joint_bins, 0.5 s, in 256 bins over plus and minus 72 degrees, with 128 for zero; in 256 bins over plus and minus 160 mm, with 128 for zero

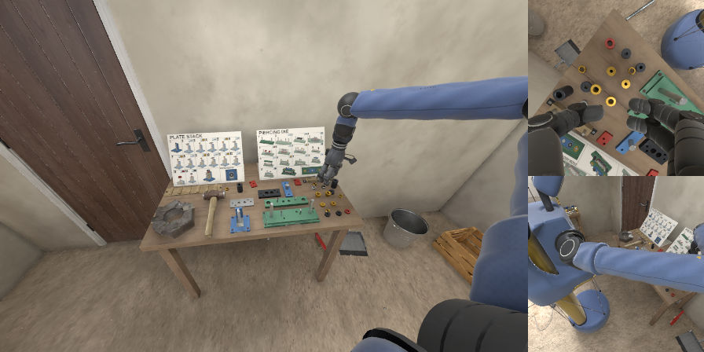R joints 120 60 -129 104 -74 13 10, 711 -495 949, -1 3 -100, -51 86 3, 34, tips 0 -29 158, 15 28 161, -15 27 161. Torso joints 672. Base. Head -14 38. Camera 140 -29 1501, 76 -19 -62, -24 -97 0

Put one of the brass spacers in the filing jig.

127 134 123 111 128 129 94 57 128 128 128 128 128 128 128 128 128 128 128 128 128 128 128
